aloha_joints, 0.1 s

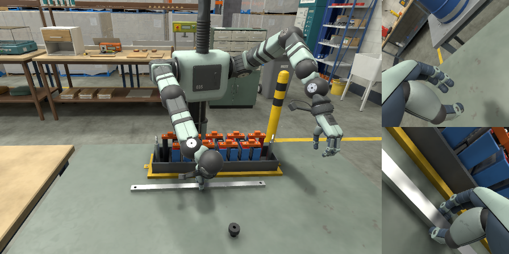R joints 91 4 12 31 -32 -98 -133, 537 -170 12, 0 -1 -100, -97 23 0, 17, tips 13 24 104, 20 53 105, 6 53 105, -8 34 53. L joints 129 16 29 77 30 -13 -22, 663 196 178, 1 0 -100, -100 0 -1, 28, tips 12 -19 104, 20 -59 106, 5 -59 105, -9 -33 55. Torso joints 786. Base. Camera 1094 -395 572, -84 28 -47, 31 95 2
[2.251, 0.278, 0.512, 1.342, 0.529, -0.220, -0.391, 0.34, 0.012, -0.019, 0.104, 0.020, -0.059, 0.106, 0.005, -0.059, 0.105, -0.009, -0.033, 0.055, 1.587, 0.062, 0.209, 0.534, -0.559, -1.702, -2.317, 0.21, 0.013, 0.024, 0.104, 0.020, 0.053, 0.105, 0.006, 0.053, 0.105, -0.008, 0.034, 0.053, 0.786, 0.000, 0.000, 0.000]

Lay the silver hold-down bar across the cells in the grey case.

[2.254, 0.280, 0.512, 1.347, 0.529, -0.218, -0.390, 0.35, 0.012, -0.019, 0.104, 0.020, -0.059, 0.106, 0.005, -0.059, 0.105, -0.009, -0.033, 0.055, 1.635, 0.072, 0.210, 0.587, -0.582, -1.697, -2.288, 0.03, 0.015, 0.044, 0.097, 0.018, 0.043, 0.102, 0.005, 0.043, 0.101, -0.008, 0.034, 0.051, 0.786, 0.000, 0.000, 0.000]
